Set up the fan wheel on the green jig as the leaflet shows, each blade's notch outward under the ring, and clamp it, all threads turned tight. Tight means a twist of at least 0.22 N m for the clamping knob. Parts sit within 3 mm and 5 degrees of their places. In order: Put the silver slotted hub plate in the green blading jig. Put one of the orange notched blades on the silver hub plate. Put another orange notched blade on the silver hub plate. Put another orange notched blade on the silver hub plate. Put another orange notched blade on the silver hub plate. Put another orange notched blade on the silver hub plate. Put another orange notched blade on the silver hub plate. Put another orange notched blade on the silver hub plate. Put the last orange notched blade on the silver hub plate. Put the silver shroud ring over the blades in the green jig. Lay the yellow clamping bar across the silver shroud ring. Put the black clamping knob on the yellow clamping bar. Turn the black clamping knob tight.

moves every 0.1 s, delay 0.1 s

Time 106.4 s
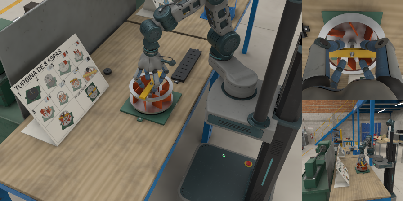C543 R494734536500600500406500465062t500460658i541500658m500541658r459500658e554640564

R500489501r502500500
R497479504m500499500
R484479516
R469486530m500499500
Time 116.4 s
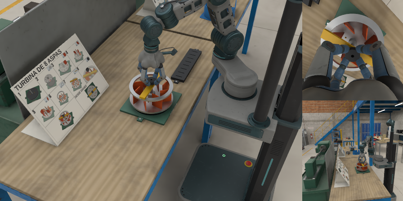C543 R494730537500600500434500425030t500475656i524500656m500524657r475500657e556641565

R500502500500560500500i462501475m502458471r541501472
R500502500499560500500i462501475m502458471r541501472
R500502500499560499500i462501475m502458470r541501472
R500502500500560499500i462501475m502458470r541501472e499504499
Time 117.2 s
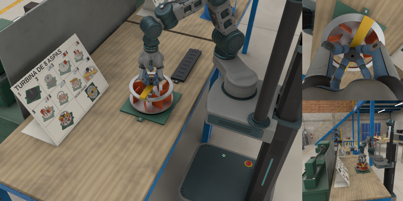C543 R494730537500600500438500579030t500475656i524500656m500524657r475500657e556641564

R500502500500560500500i462501475m502458470r541501472
R500502500500560500500i462501475m502458470r541501472
R500502500500560500500i462501475m502458470r541501472e503504500
R500502500499560500500i462502475m502458470r541501472
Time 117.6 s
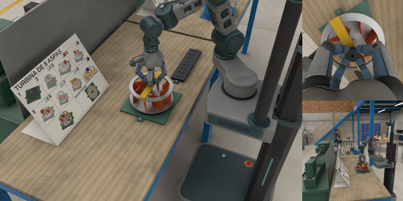C543 R494730537500600500521500598030t500475656i524500656m500524657r475500657e556641565

R500502500500560500500i462502475m502458470r541501472
R500502500500547500500i462502475m502458470r541501472
R500501500500524500500i462502475m502458470r541501472
Ri462502475m502458470r541502472
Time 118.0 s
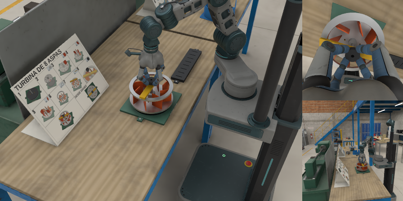C543 R495730537500600500581500559030t500475656i524500656m500524657r475500657e557642564

Ri462502475m502458470r541502472
Ri462502475m502458470r541502472
R500502500t500514494i479501490m502476488r523501489
R500502500500498500500t500501500i499500500m500501500r499500500
R500502500500496500500t500498500i502500500m500502500r498500500
R500502500500493500500t500496500i504500500m500504500r496500500
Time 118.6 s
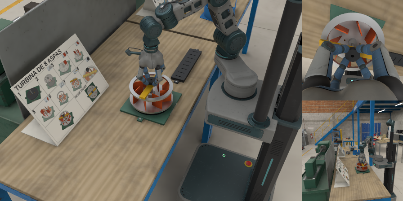C543 R494730537500600500582500558032t500475657i525500657m500525657r475500657e557642565

R500502500500481500500t500493500i507500500m500507500r493500500
R500501500500462500500t500492500i508500500m500508500r493500500
R500499500500449501500t500495501i505500501m500505500r495500500
R500499500500445501500
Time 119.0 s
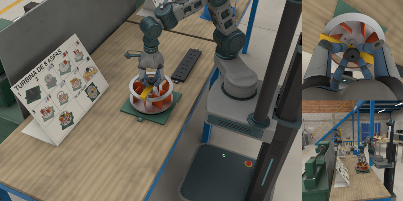C543 R494731537500600500561500580045t500468657i532500657m500532657r468500658e556642564

R500499500500444500500
R500500500500444500500
R500500500500444500500
R500500500501444500500
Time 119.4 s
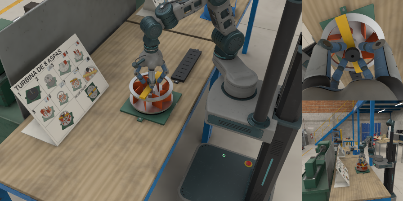C543 R494730537500600500483500599049t500466658i534500658m500534657r466500657e557641565

R500500500501444500500
R500500500500444500500e501502500
R500499500500444500500
R500499500500444500500
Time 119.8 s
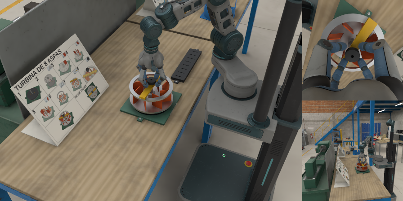C543 R494730537500600500416500554049t500466658i534500658m500534657r466500657e557641565

R499500499500443500500
R500500500501443500500
R501500501501444500500
R500500500500444500500
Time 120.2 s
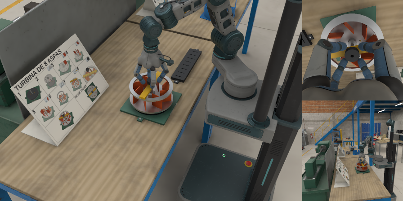C543 R494730537500600500403500474049t500466658i534500658m500534657r466500657e556641565

R500500500500444500500
R500499500501444500500
R500499500501444500500
R500500499500444500500
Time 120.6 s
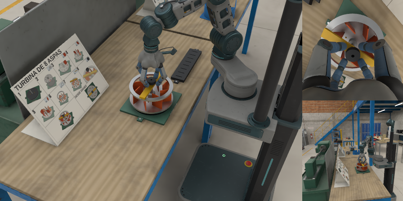C543 R494730537500600500454500411049t500466658i534500658m500534657r466500657e556640565

R500500500500444500500e502504500
R500500500500444500500
R501500500500444500500
R499500500500444501500
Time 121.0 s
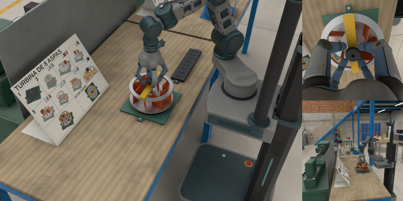C543 R494730537500600500524500403049t500466658i534500658m500534657r466500657e556641565

R500500500500444501500
R501499500500444500500
R500499500501444500500
R500500500500444501500
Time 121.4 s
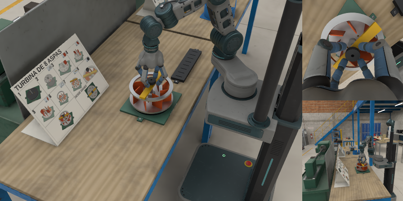C543 R495730537500600500592500461049t500466658i534500658m500534657r466500657e556640565

R500500500500456501500
R500500501500478500500
R500500500
hold
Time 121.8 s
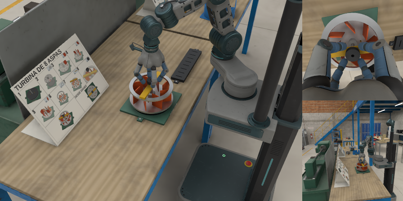C543 R494730537500600500598500521049t500466658i534500658m500534657r466500657e556640565

hold
R500500500500502500500t500505500i494500500m500495500r505500500
R500500500500503500500
R500500500500505500500t500505500i494500500m500495500r505500500
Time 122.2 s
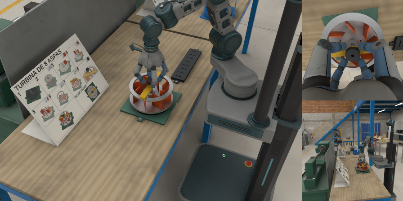C543 R494730537500600500598500520048t500467658i533500658m500533657r467500657e556640565

R500500500500507500500t500505500i494500500m500495500r505500500
R500500500500511500500t500505500i494500500m500495500r505500500
R500500500500518500500t500505500i499500499m500495500r505500500
R500500500500535500500t500502499i496500498m500498499r502500499
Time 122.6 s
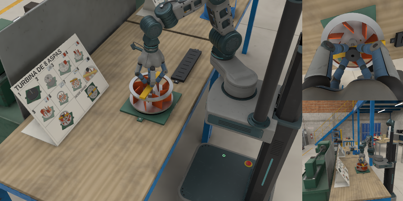C543 R494730537500600500600500510036t500473658i527500658m500528658r472500658e556640565

R500500500500551500500t500505498i491500496m500493497r507500497
R500500500500558500500t500508496i485500494m500488494r511500494
R500500500500559500500t500510496i484500494m500485494r514500494e502503500
R500499500500559500500t500509496m500486494
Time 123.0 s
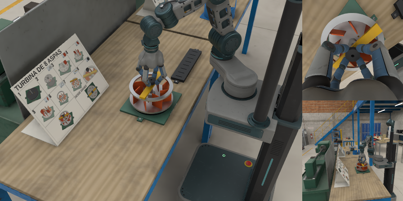C543 R494730537500600500585500447034t500474658i526500658m500527657r474500657e556640565

R500499500500560500500
R500499500499560500500
R500499500499559500500
R500499500499559500500
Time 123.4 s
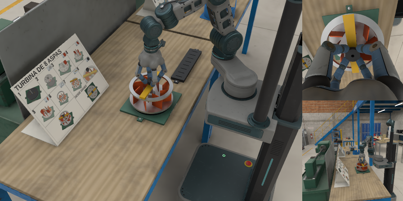C543 R494730537500600500513500401033t500475657i526500658m500526657r474500657e557640565

R499499499500560499500
R500499500500560500500
R500499500500559500500e502503500
R500499500500559500500
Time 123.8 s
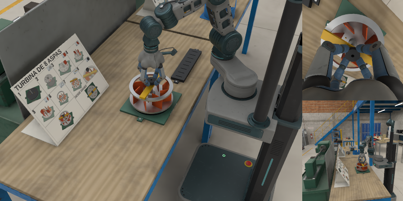C543 R495730537500600500432500426033t500475657i526500658m500526657r474500657e556640565

R499499500499559500500
R499499500499559500500
R500499500500560501500
R500499500500560500500
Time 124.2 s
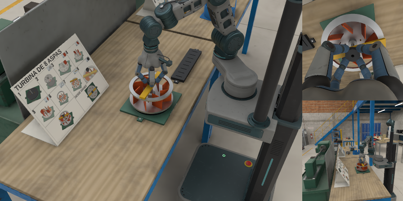C543 R495730537500600500400500504033t500474657i526500658m500526657r474500657e556641565

R499499500500559500500
R499499500500559500500
R500499500500560500500e502503500
R500499500500560501500
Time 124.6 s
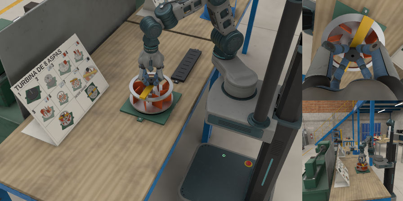C543 R495730537500600500439500579033t500475657i526500658m500526657r474500657e556641564

R500499500500559501500
R500499500499559500500
R500499500499560500500
R500499500500560500500
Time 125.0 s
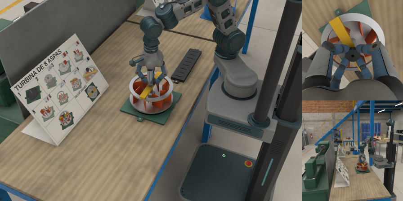C543 R494730537500600500522500598033t500475657i526500658m500526657r474500657e557641565

R500499500500555500500
R500499500500535500500
R500499500500513500500
Rt500507497i487500494m500489495r511500495
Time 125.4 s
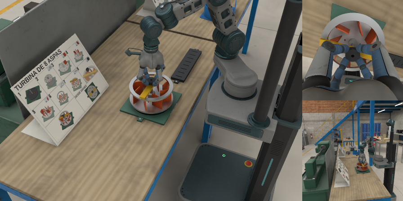C543 R494730537500600500582500558033t500475657i526500658m500526657r474500657e557641565

Rt500506498i489500496m500491497r509500497
hold
Rm500491496
Rr509500496
R500499500
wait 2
R500499500500499500500t500503499i494500498m500495498r505500498
R500499500500497500500t500499500i501500500m500500501r500500501
R500499500500495500500t500498500i502500500m500502500r498500500
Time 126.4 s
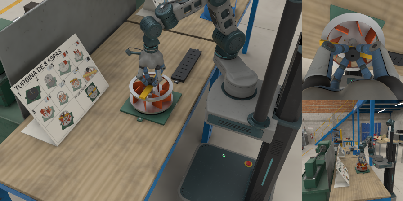C543 R494730537500600500582500557034t500474657i526500658m500527657r474500657e557641565

R500499500500490500500t500496500i504500500m500504500r496500500
R500499500500472500500t500493499i508500499m500507499r493500499
R500500500500454500500t500494500m500507500r493500500e501502500
R500500500500445500500i504500499m500503500r496500500
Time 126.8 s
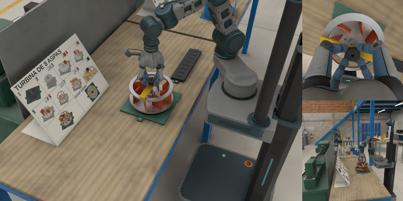C543 R494730537500600500569500573042t500470657i530500658m500531658r470500657e557641565

R501500500500444500500i501500500
R500500500500444500500
R500500500500444500500
R500500501500444500500
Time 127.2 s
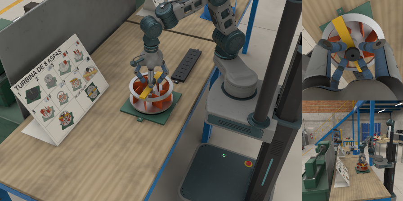C543 R494730537500600500494500600049t500466658i534500658m500534658r466500657e557641565

R500500500500444500500
R500500500501443500500
R500500500501444500500
R500500500500444500500
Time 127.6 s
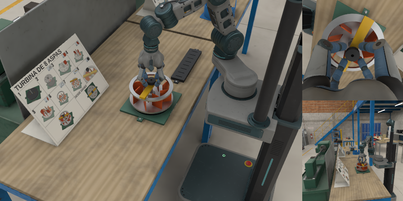C543 R494730537500600500422500563049t500466658i534500658m500534657r466500657e556641565

R500500500500444500500e501503500
R500500500500444500500
R501500500500444500500
R500500500500444500500
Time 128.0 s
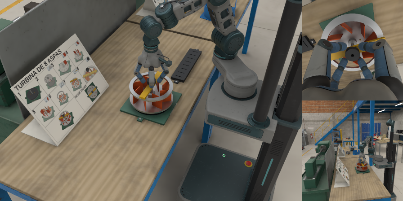C543 R495730537500600500401500485049t500466658i534500658m500534657r466500657e557641565

R499500500501444500500
R500499500501443500500
R500500499500444500500
R500500500500444500500
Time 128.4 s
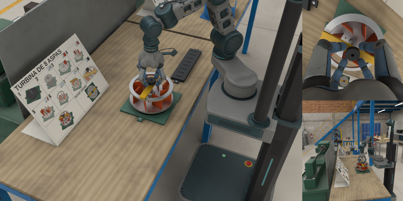C543 R494730537500600500444500417049t500466658i534500658m500534657r466500657e556640565

R500500500500444500500
R500500500500444501500
R500500500500444501500
R501500500501444500500
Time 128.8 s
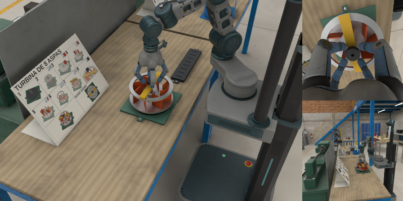C543 R494730537500600499523499403049t500466658i534500658m500534657r466500657e556640565

R500500500501444500500
R500500500500444500500
R500499500500444500500
R500500500500443501500e503503500
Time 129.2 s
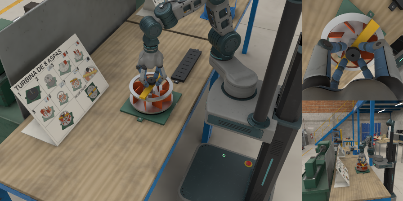C543 R494730537500600500587500451049t500466658i534500658m500534657r466500657e556640565

R500500500500447501500
R501500501500467500500
R500500500500488500500
hold
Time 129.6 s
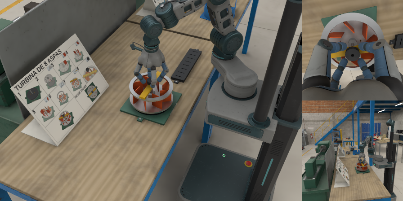C543 R495730537500600500598500519049t500466658i534500658m500534657r466500657e556640565

hold
hold
hold
hold
R499501500
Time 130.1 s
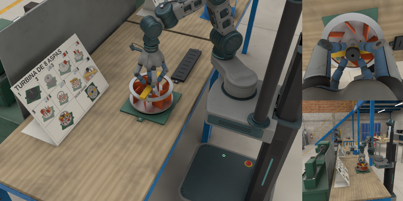C543 R494730537500600500598500521049t500466658i534500658m500534657r466500657e556640565

R499501500
hold
hold
R500500500500501500500t500505500i494500500m500495500r505500500
R500500500500503500500
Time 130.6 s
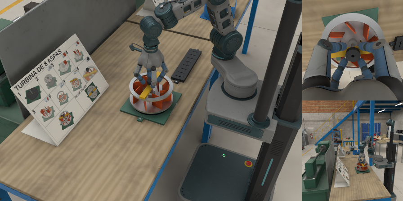C543 R494730537500600500598500521049t500466658i534500658m500534657r466500657e556640565

R500500500500505500500t500505500m500495500r505500500
R500500500500506500500t500505500i494500500m500495500r505500500
R500500500500511500500t500505500i494500500m500495500r505500500
R500500500500519500500t500505500i497500500m500500499r502500500
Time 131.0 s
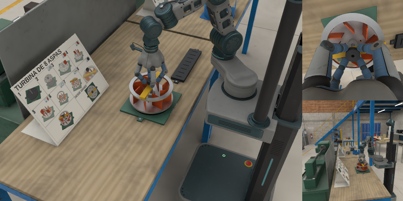C543 R494730537500600500599500514038t500472658i528500658m500529658r471500658e556640565

R500500500500535500500t500502499i495500498m500495498r504500498
R500500500500550500500t500506497i490500495m500489495r510500496
R500500500500557500500t500509495i485500492m500483493r515500493
R500500500500559500500i485500493m500484494r514500494
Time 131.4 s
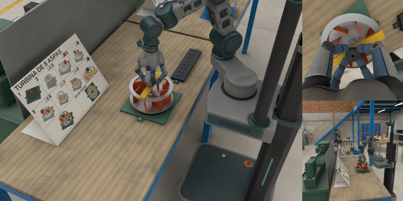C543 R494730537500600500594500466036t500474658i527500658m500529658r472500658e556640565

R500499499500560500500m500485494
R500499499499560500500i486500494
R500499499499559500500
R500499499500559500500e501504499
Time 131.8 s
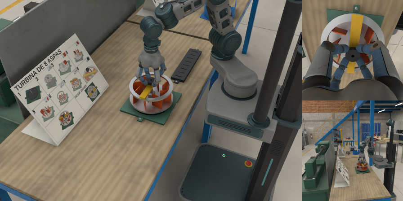C543 R494730537500600500534500406035t500474657i526500657m500528657r473500657e556640565

R499499499500559499500
R499499499499559500500
R499499499499559500500
R499499499500560500500
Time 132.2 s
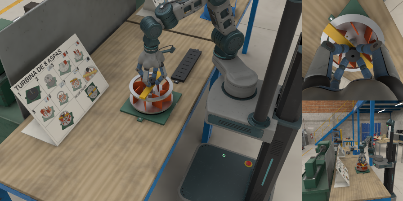C543 R495730537500600500451500413034t500474657i527500657m500527657r473500657e556641565

R499499499500560500500
R499499500500559500500
R499499500499559500500
R499499500499560500500
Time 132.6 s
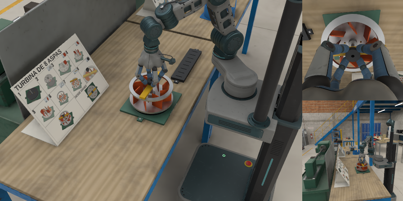C543 R495730537500600501402500482035t500474657i526500657m500527657r473500657e556641564

R499499500500560500500e501503500
R499499500500559500500
R499499500500559501500
R499499500500559501500
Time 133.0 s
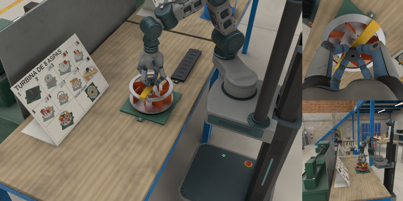C543 R495730537500600500423500564034t500474657i526500657m500528657r473500657e556641564

R499499501499560500500
R499499501499560500500
R499499501500560500500
R499499501500559500500e502503500
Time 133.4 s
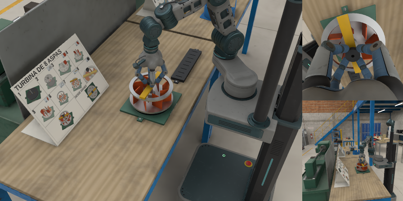C543 R494731537500600500500500600034t500474657i526500657m500527657r473500657e556641565

R500499501500559501500
R500499501500556501500
R500499500500536500500
R500499500
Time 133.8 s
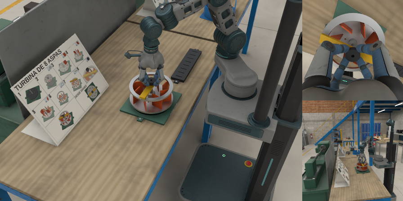C543 R494731537500600500575500566034t500474657i526500657m500527657r473500657e557642564

hold
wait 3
R500498500
hold
hold
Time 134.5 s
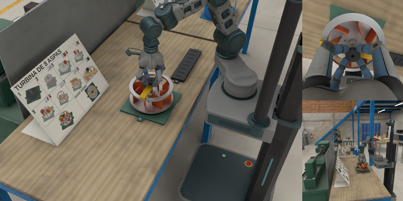C543 R494731537500600500582500557034t500474657i526500657m500528657r473500657e556642564

R501498500500499500500t500504498i493500497m500493497r507500497
R501498500500497500500t500499500i501500500m500499500r501500500
R500498501500494500500t500498500i502500500m500502500r498500500
R500498501500490500500t500496500i504500500m500504500r496500500
R500499500500473500500t500494500i506500500m500506500r494500500
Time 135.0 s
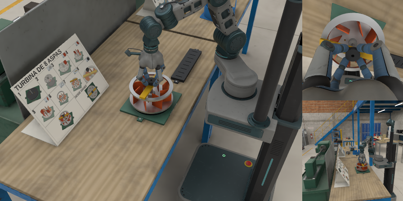C543 R494730537500600500578500562038t500472657i528500657m500529658r471500658e557642564

R501501500500454500500i505500500m500504500
R500501500500445500500
R500500500500444500500r499500500
R500500500500444500500
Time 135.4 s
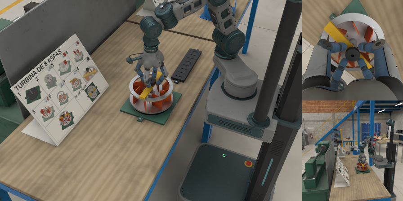C543 R494730537500600500524500597048t500467657i533500657m500533658r466500658e556641565

R500500500500444500500
R500500500500444500500e501502500
R500500500500444500500
R501500500500444500500
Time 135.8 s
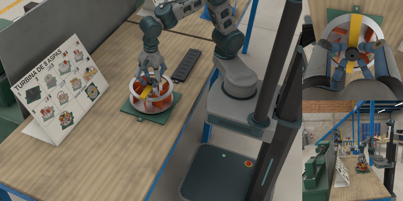C543 R494730537500600500445500584048t500466657i534500657m500533657r466500658e556641565

R500500500500444500500
R500500500500444500500
R500500500500444500500
R500500500500444500500
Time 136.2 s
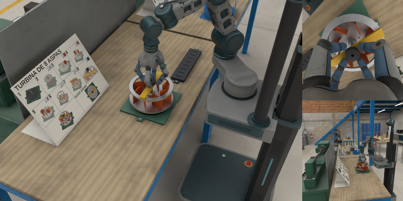C543 R495730537500600500401500516048t500466657i534500657m500533657r466500658e556641565

R500500500501444500500
R500500500501443501500
R500500500500444500500
R500500500500444500500
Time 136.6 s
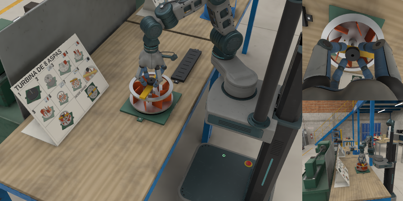C543 R494730537500600500422500438048t500466657i534500657m500533657r466500658e556640565

R500500500500444500500e501503500
R500500500501444500500
R501499500501444500500
R500500499500444500500
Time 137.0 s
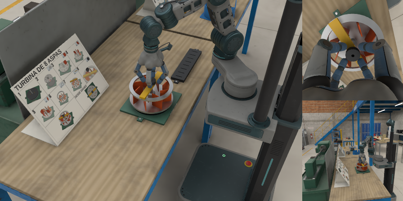C543 R495730537500600500493500400048t500466657i534500657m500533657r466500658e556641565

R500500500500444500500
R500500501500444501500
R500500500500444501500
R500500499500444500500
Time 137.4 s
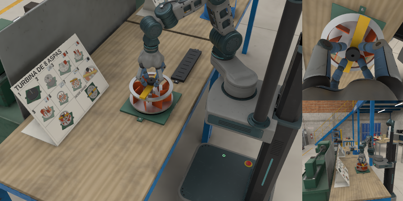C543 R494730537500600500569500427048t500466657i534500657m500533657r466500658e556640565

R500500500501444500500
R500500500501444500500
R500499500500448500500
R500499500500467500500
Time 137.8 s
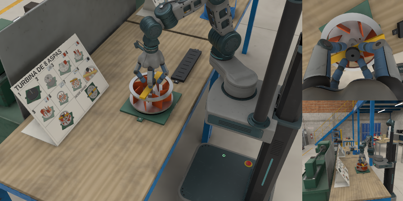C543 R494730537500600500600500501048t500466657i534500657m500533657r466500658e556640565

R500500500500487500500
hold
hold
hold
hold
